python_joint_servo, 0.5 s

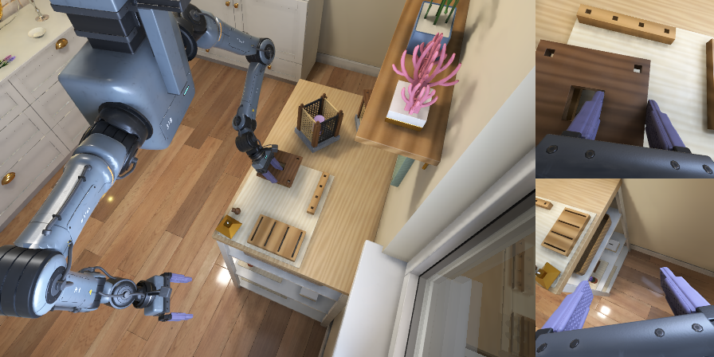R joints -31 116 -70 128 50 -2 -112, 212 -456 1062, 58 24 -77, 37 -93 -1, 94. L joints 44 41 -120 107 30 -59 -101, 353 142 881, 61 -9 -79, -14 -99 0, 58. Torso joints 698. Base. Camera 507 -608 2045, -13 52 -84, 97 23 -2
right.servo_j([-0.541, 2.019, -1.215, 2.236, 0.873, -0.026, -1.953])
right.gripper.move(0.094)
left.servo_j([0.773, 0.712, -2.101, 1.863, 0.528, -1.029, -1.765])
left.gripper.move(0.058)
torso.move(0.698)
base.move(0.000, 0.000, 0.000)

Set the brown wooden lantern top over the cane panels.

left.servo_j([0.761, 0.926, -1.828, 2.156, 0.341, -1.271, -1.667])
left.gripper.move(0.048)
